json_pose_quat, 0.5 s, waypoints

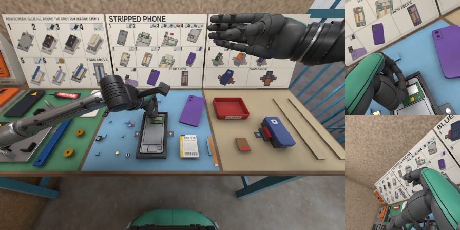R 473 -98 1137, 0 100 -1, 100 0 -10, 96, tips 15 -12 123, 21 106 124, 4 106 125, -13 107 122, -28 104 102. L 493 63 851, 1 -24 -97, -100 0 -1, 0, tips 17 -40 106, 19 -51 107, 7 -44 65, -9 -40 58, -21 -41 53. Base. Head 0 38. Camera 174 0 1219, 64 0 -77, 0 -100 0
{"right": {"position": [0.473, -0.098, 1.137], "rotation": [0.519, -0.528, -0.478, -0.473], "gripper": 0.096, "thumb": [0.015, -0.012, 0.123], "index": [0.021, 0.106, 0.124], "middle": [0.004, 0.106, 0.125], "ring": [-0.013, 0.107, 0.122], "little": [-0.028, 0.104, 0.102]}, "left": {"position": [0.493, 0.063, 0.851], "rotation": [0.083, 0.702, -0.702, 0.088], "gripper": 0.000, "thumb": [0.017, -0.040, 0.106], "index": [0.019, -0.051, 0.107], "middle": [0.007, -0.044, 0.065], "ring": [-0.009, -0.040, 0.058], "little": [-0.021, -0.041, 0.053]}, "base": [0.000, 0.000, 0.000], "head": [0.001, 0.664]}

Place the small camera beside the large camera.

{"left": {"position": [0.503, 0.063, 0.851], "thumb": [0.017, -0.041, 0.106], "index": [0.019, -0.049, 0.106], "middle": [0.006, -0.044, 0.066], "ring": [-0.010, -0.042, 0.059]}, "base": [-0.007, 0.000, 0.000]}
